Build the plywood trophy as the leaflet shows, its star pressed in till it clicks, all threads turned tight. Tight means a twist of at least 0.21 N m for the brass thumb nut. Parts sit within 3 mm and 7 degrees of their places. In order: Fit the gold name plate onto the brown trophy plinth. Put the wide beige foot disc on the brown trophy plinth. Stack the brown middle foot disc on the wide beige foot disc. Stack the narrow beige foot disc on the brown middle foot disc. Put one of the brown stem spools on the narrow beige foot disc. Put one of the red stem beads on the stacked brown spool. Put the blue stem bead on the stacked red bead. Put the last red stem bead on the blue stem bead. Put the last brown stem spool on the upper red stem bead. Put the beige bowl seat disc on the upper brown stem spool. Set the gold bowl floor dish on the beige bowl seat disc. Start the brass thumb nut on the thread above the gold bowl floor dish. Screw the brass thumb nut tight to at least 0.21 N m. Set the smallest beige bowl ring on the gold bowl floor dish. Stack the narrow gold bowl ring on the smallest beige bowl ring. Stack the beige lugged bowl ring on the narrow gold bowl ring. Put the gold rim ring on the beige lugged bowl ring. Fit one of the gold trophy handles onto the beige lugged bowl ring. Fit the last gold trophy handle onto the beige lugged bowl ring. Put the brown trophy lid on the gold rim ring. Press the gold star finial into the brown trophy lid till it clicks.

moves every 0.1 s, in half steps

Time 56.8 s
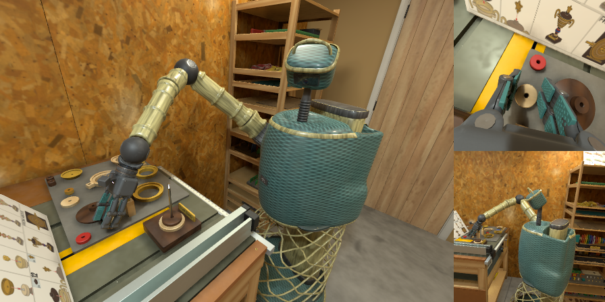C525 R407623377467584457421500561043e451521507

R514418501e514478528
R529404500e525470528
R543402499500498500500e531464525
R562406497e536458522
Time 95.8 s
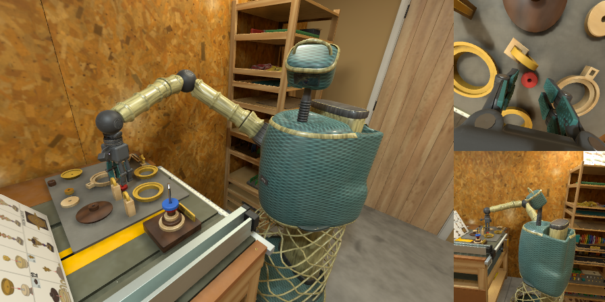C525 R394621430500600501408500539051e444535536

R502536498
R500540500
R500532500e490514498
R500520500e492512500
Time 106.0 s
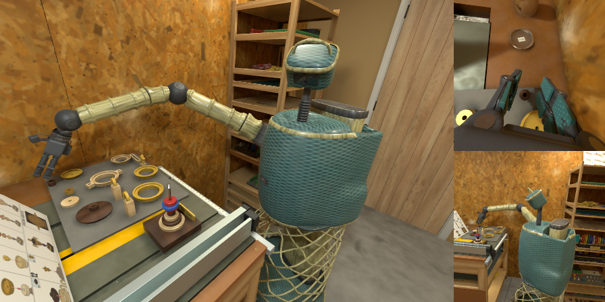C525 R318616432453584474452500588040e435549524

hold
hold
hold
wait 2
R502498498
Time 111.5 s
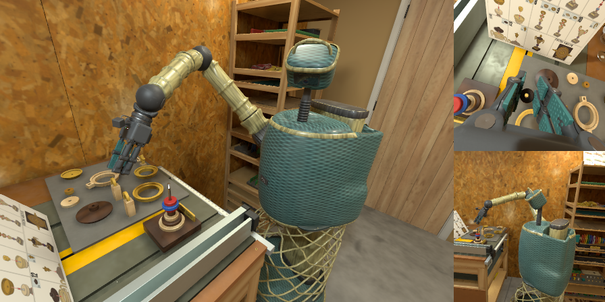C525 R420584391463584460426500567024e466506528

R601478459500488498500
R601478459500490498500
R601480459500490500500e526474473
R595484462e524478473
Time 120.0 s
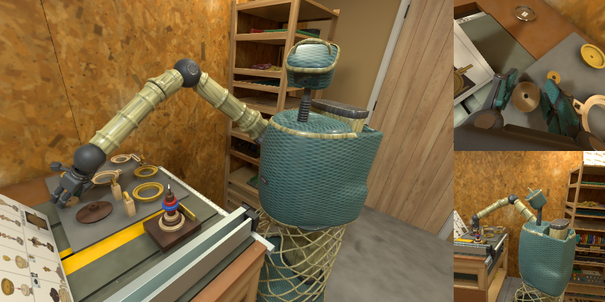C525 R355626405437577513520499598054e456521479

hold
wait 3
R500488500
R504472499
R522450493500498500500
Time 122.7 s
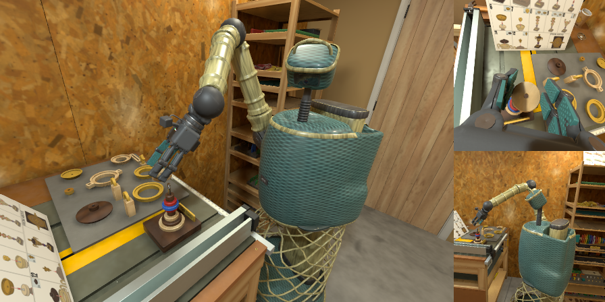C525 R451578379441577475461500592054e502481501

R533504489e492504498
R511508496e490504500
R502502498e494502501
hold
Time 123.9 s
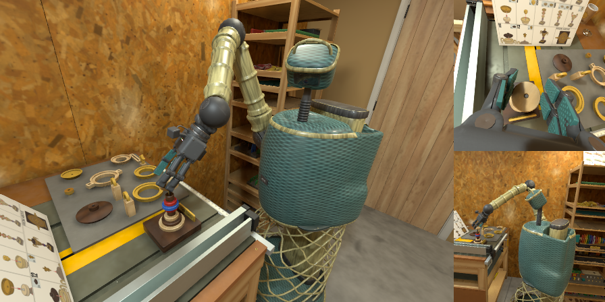C525 R456585377441577474460500592054e501482497

R500542500e494506480
R500538500e496504483
R500522500
R502508500
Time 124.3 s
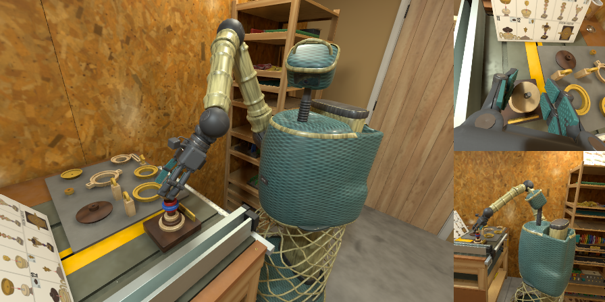C525 R455592377441577474460500592054e500483494

R502502500500498500512
hold
R500500500
hold
hold
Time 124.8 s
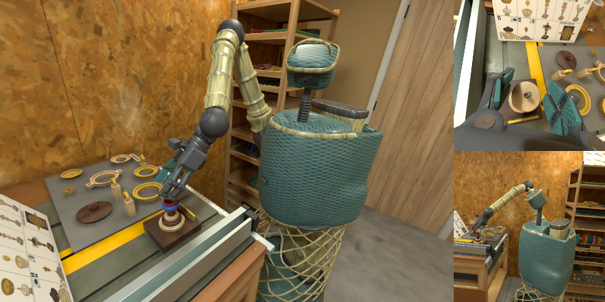C525 R456592378442577474459500591066e500483494

R500500500
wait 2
R500486500
R493474505500500500527
R471470518500502498500
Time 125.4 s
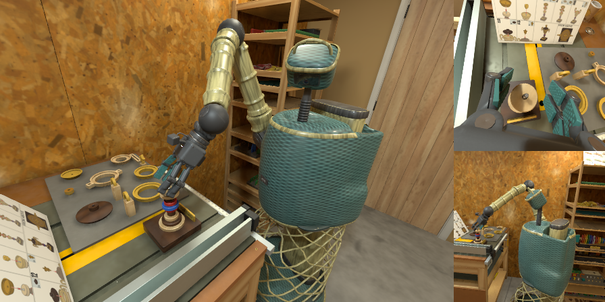C525 R454589378442577474459500591078e500483495

R446474531501502496500e463512547
R423492542504502493500e443524553
R409512550506502489500e433532551
R407522551505504487500e432538548
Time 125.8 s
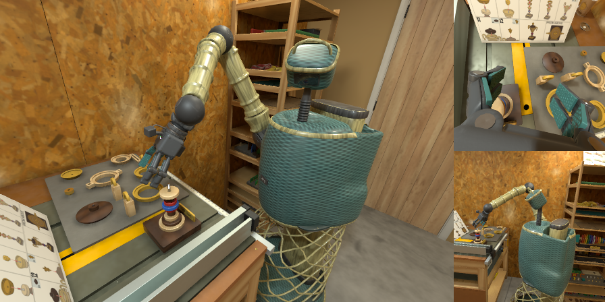C525 R440588387446581477460500592093e489487506

R409522551505504487500e434540547
R408522553507504485500e437544545
R406522555507504485500e440546542
R406522553505504485500e442546540
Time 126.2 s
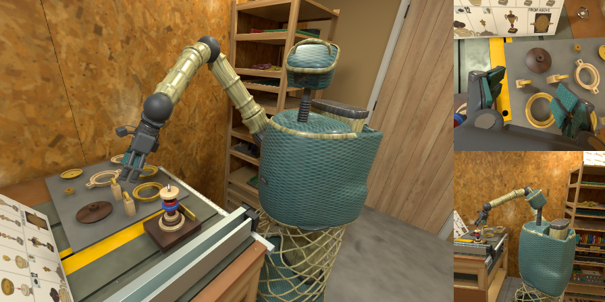C525 R417593400456588483463500593093e475497516

R409520551505504487500e445546537
R411520552505504487500e450548532
R408522553507504487500e451548526
R408522553507504487500e454548523
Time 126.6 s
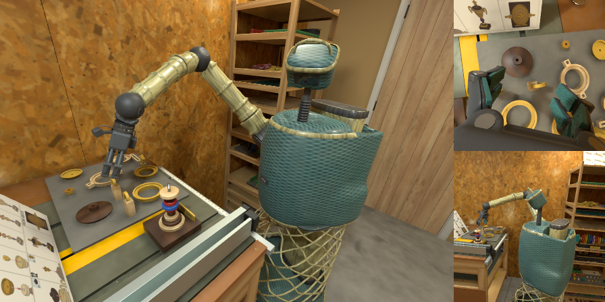C525 R397598412465593488466499594093e463508524

R409520551505504487500e455550517
R409520551505504485500e458550513
R407520551505504485500e459550507
R409522551505504487500e461550502
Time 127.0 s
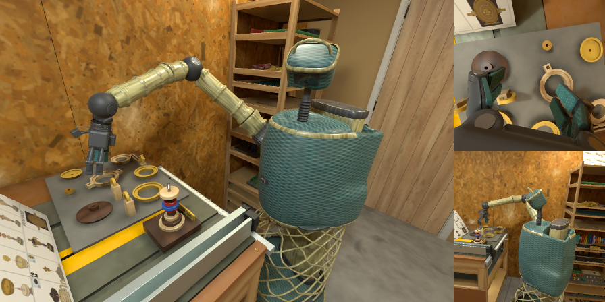C525 R376603423477597492468500595093e454519527

R409522551505504487500e462550496
R409520551505504487500e463550490
R407520551505504487500e463552484
R409522551505504487500e462554477
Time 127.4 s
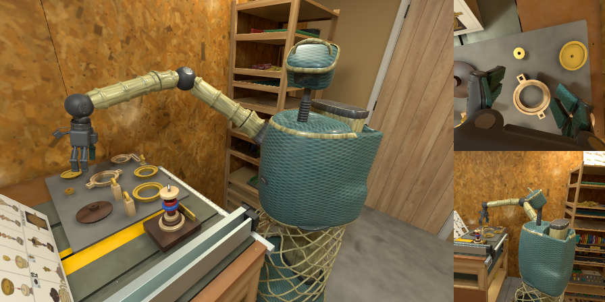C525 R359607433486599496471500596093e445531525

R409522551505504487500e464556469
R409522551505504487500e464562461
R409522551505504489500e465566453
R418528547504504493500e467564454
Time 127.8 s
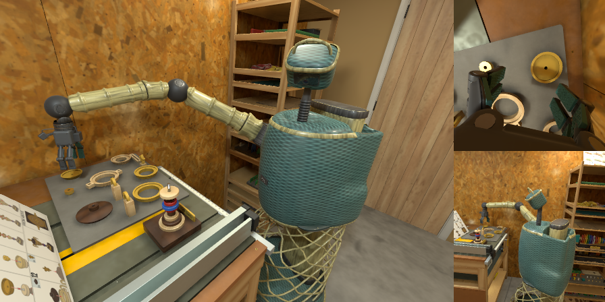C525 R339612445498600499473500596093e437544517

R430534540503502495500e473562457
R456532521e482542469
R480526508e492522488
R496512501e498506498
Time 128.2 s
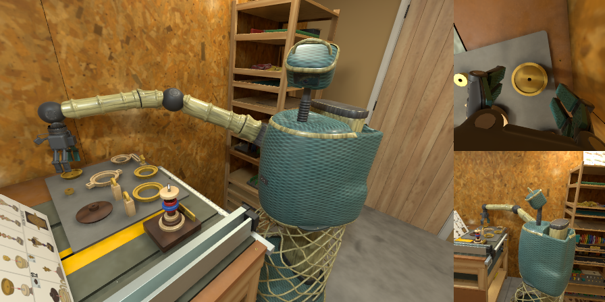C525 R328619451501600500474500597093e432555511

hold
hold
hold
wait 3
R502498498
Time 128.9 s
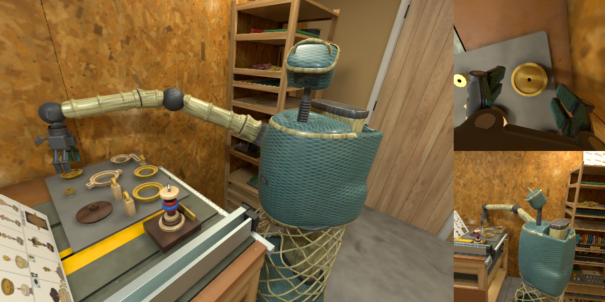C525 R328619451500600500474500597093e433555511

hold
hold
hold
R500512498502500500500
R500526498
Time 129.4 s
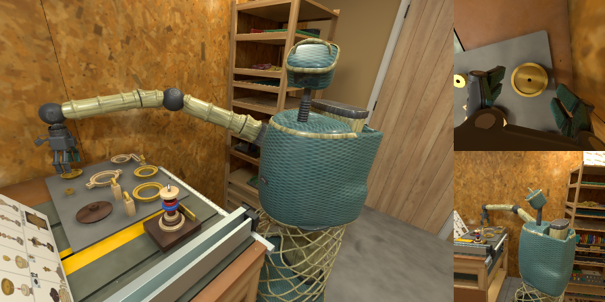C525 R328621451500600501474499597093e432555511

R500538498
R500540500
R500532500500500498500
R500520498
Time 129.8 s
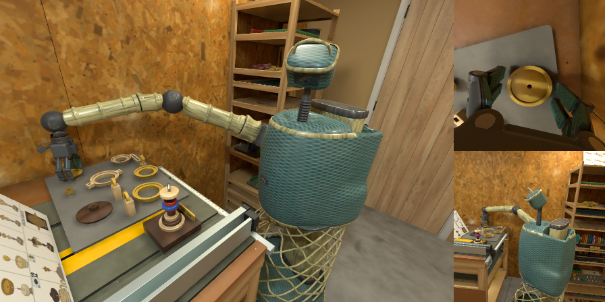C525 R328629451501600501474499597093e431557510

R500508498
hold
R502498500500500502460
R502498500500500502460
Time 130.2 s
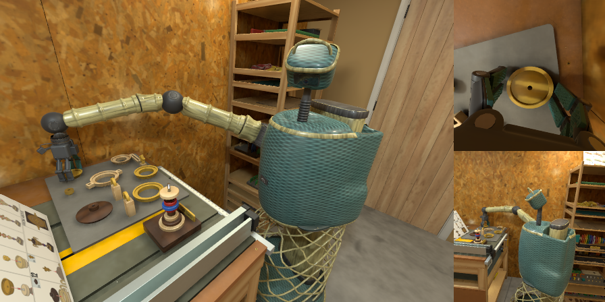C525 R328629451500600501474499597081e431558511

R500498500500500500460
R500500500500500500490
R500500498500500500490
R502498498500500500490
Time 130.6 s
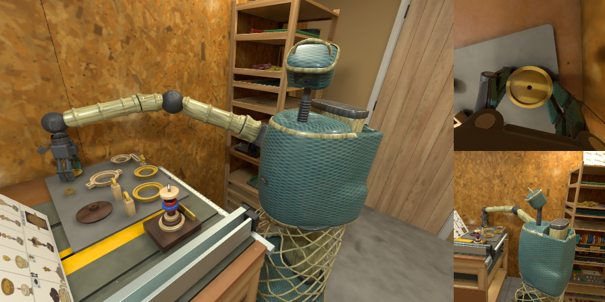C525 R328629451500600501474499597077e431558511

hold
R500500500
hold
hold
hold
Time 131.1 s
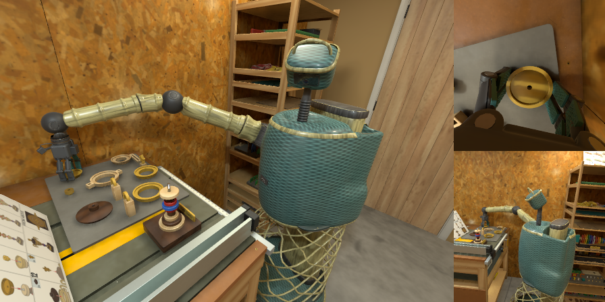C525 R328629451500600501474499597077e431558511

R502486498
R507470495e503490505
R526450485500498500500e510472512
R549442474500496500500e518450518
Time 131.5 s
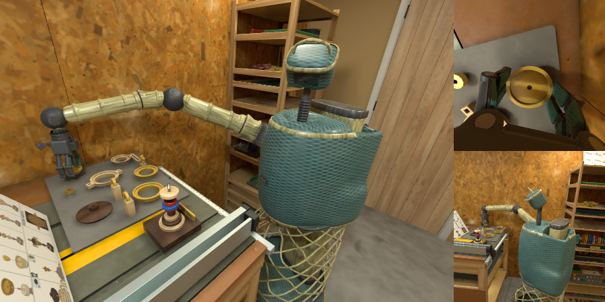C525 R332622449500600501473499596077e432555512

R570438462500492500500e525438524
R584444455500488498500e525442524
R589452450500486498500e526446522
R589458448500484498500e527450518
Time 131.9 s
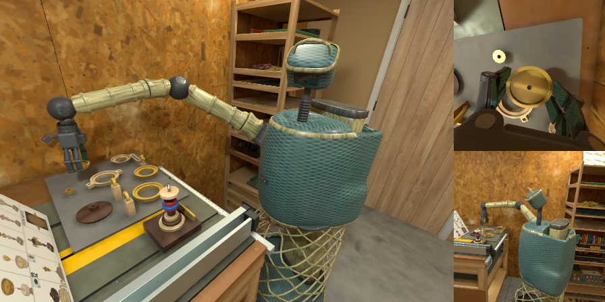C525 R349611439499600502464498593077e438541517

R591462449500484498500e526454514
R594464447498484498500e525458510
R594466447498484498500e525460506
R592468447498486498500e524464503
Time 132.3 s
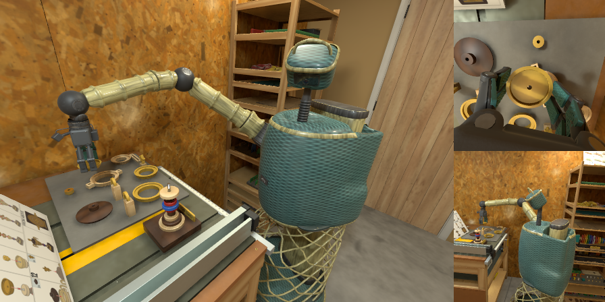C525 R370603428500600501454499589077e444531520

R594468447500486498500e523466499
R594470445500484498500e522466495
R594470445500484498500e522468493
R596472445500484498500e521470488
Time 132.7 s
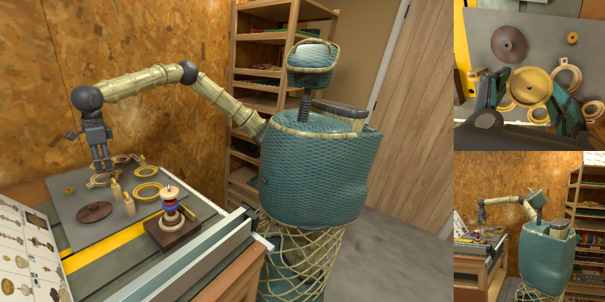C525 R387597418500600501445499584077e449524519

R596472447498484498500e521472486
R594472447498484498500e522472484
R594472447500484500500e521474480
R594474445500484500500e520474476
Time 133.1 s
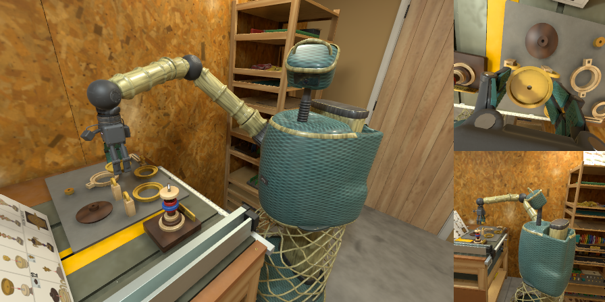C525 R408591406500600501435499576077e454517515

R594474445498484498500e520474474
R594474445498484498500e521476470
R594476447500486498500e521478468
R596476447500486498500e522478466
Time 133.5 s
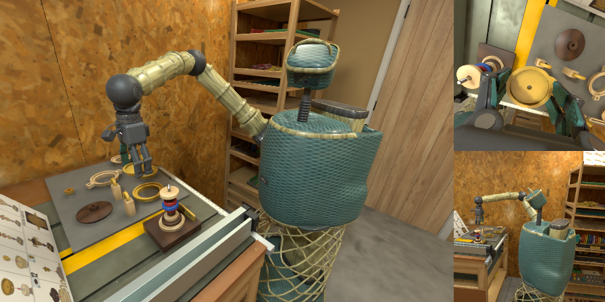C525 R431585393500600501426499567077e459511509

R596476447500484500500e522478464
R596480447500486500500e523480462
R587486450498490498500
R578490454498492498500
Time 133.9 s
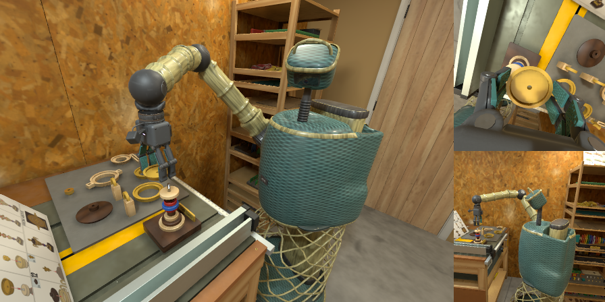C525 R451581382500600501420500560077e464507501

R556498467
R533506483
R511506494
R502502498
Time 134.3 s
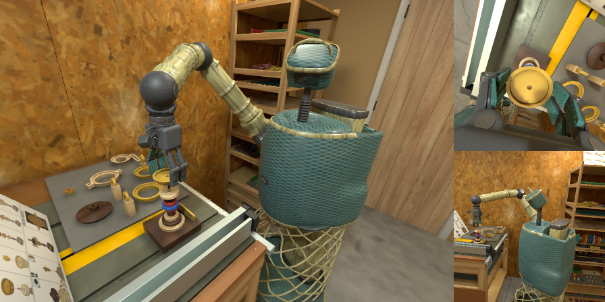C525 R457582378500600501419500559077e467505496

hold
hold
hold
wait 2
R498500502
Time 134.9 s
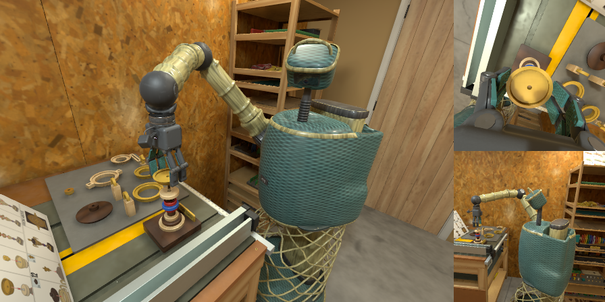C525 R457582378500600501419500559077e467505496

hold
R500500500
hold
hold
